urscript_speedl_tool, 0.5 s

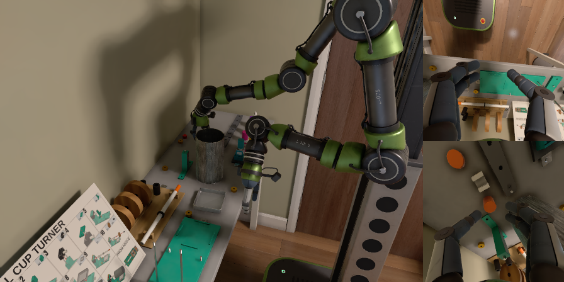R -29 867 1367, 9 98 -15, 71 -17 -68, 41, tips 0 -29 145, 12 28 147, -12 28 147. L 128 759 855, 0 100 0, -30 0 -95, 47, tips 0 33 145, 12 -31 147, -12 -31 147. Base. Camera 1751, 1 53 85, 100 -2 0

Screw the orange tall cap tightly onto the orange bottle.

speedl(in_tool([-0.006, -0.007, 0.019, 0.02, 0.06, -0.09]), a=5) # right
rq_move(172) # right
set_thumb([0.000, 0.000, 0.000]) # right
set_index([0.000, 0.000, 0.000]) # right
set_middle([0.000, 0.000, 0.000]) # right
speedl(in_tool([0.000, 0.000, 0.000, 0.00, 0.00, 0.00]), a=5) # left
rq_move(159) # left
set_thumb([0.000, 0.000, 0.000]) # left
set_index([0.000, 0.000, 0.000]) # left
set_middle([0.000, 0.000, 0.000]) # left
set_base([0.000, 0.000, 0.000])
